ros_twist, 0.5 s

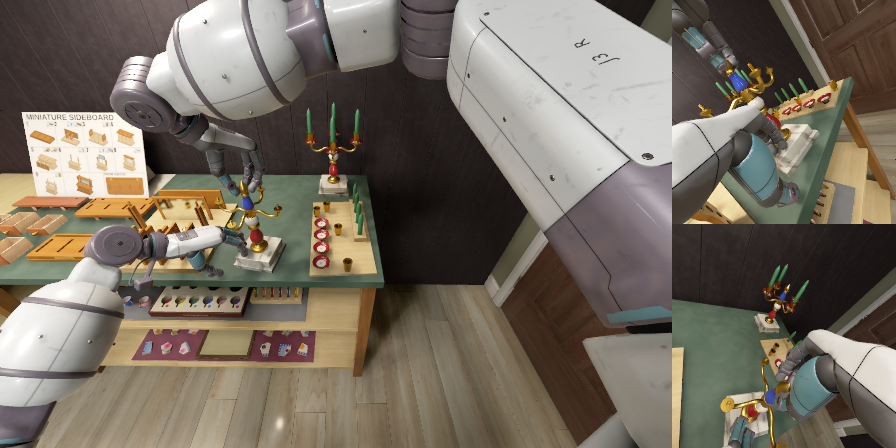R 795 -44 247, 0 0 -100, 35 -94 0, 15, tips 21 40 153, 34 74 154, 9 75 154. L 770 41 43, 13 -34 -93, -30 88 -36, 61, tips 22 -17 153, 30 -99 155, 6 -99 154. Base. Head -24 40. Camera 217 -35 564, 70 -32 -64, -41 -91 0

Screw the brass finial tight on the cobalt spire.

right_twist: {linear: {x: 0.001, y: -0.001, z: 0.000}, angular: {x: 0.01, y: 0.00, z: -0.09}}
right_gripper: {position: 0.000}
right_thumb: {thumb_x: -0.001, thumb_y: -0.009, thumb_z: 0.003}
right_index: {index_x: 0.002, index_y: 0.006, index_z: 0.002}
right_middle: {middle_x: 0.001, middle_y: 0.005, middle_z: 0.003}
left_twist: {linear: {x: 0.000, y: 0.000, z: 0.000}, angular: {x: 0.00, y: 0.00, z: 0.00}}
left_gripper: {position: 0.058}
left_thumb: {thumb_x: 0.000, thumb_y: 0.000, thumb_z: 0.000}
left_index: {index_x: 0.000, index_y: 0.000, index_z: 0.000}
left_middle: {middle_x: 0.000, middle_y: 0.000, middle_z: 0.000}
cmd_vel: {linear: {x: 0.000, y: 0.000}, angular: {z: 0.000}}
head: {pan: 0.00, tilt: 0.00}
